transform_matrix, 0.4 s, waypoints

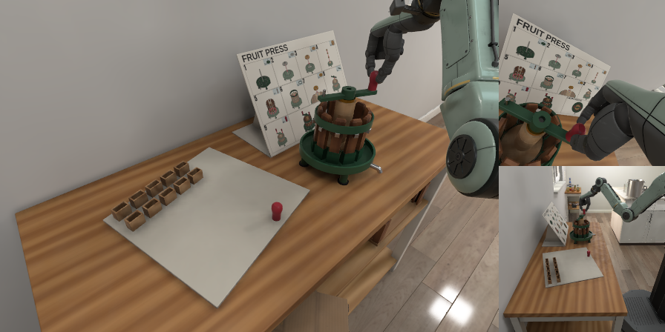R 551 -453 267, 5 -3 -100, 85 -52 5, 9, tips 20 37 148, 23 75 150, 8 54 76, -14 52 68. Base. Camera 231 245 518, 60 -51 -61, -66 -75 -1
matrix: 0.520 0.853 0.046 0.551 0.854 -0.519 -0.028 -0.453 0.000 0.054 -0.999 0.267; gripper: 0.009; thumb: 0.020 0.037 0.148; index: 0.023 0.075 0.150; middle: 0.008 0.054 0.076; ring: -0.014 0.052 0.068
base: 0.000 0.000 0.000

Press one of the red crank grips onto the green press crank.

matrix: 0.519 0.854 0.041 0.552 0.855 -0.518 -0.023 -0.453 0.002 0.047 -0.999 0.242; gripper: 0.000; thumb: 0.024 0.073 0.133; index: 0.028 0.040 0.134; ring: -0.013 0.051 0.067
